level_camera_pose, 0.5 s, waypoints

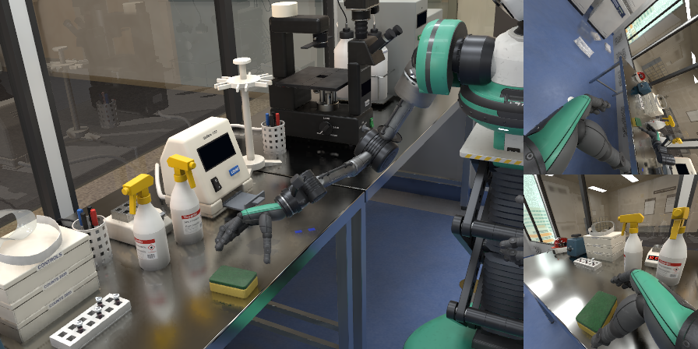R -97 691 1153, -35 70 -63, -93 -21 29, 96, tips 15 -12 123, 21 104 125, 4 106 125, -13 107 122, -28 104 102. L 422 544 944, -81 13 57, 50 -37 78, 96, tips 15 12 123, 21 -106 124, 4 -106 125, -13 -107 122, -28 -104 102. Camera 764, -3 40 92, 100 8 0
R476673538465570437407479529096t500500500i500500500m500500500r500500500l500500500 L605636486419513557550463578096t500500500i500500500m500500500r500500500l500500500

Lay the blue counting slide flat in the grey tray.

R500672572497595468401494489096i500502500
